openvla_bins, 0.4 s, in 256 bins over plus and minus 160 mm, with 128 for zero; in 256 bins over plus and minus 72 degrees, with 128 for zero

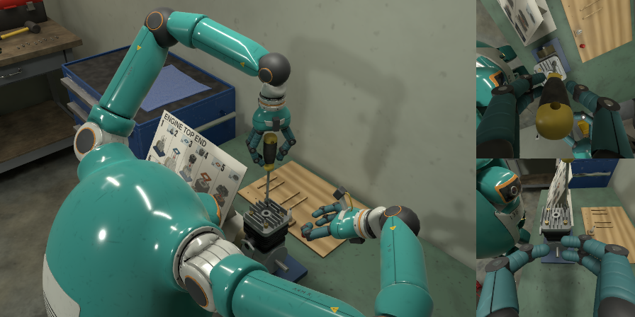R 169 149 1021, -59 10 80, 71 -41 57, 16, tips 0 -17 129, 12 16 130, -12 16 131. L 79 -4 1081, 1 80 60, 98 -14 16, 31, tips 0 25 145, 12 -24 146, -12 -24 146. Base. Camera 1017, 0 -80 -60

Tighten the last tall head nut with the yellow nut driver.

128 128 128 128 128 128 32 128 128 128 128 128 128 128 128 128 128 127 128 127 60 77 55 128 126 128 128 130 128 128 130 128 128 128 128
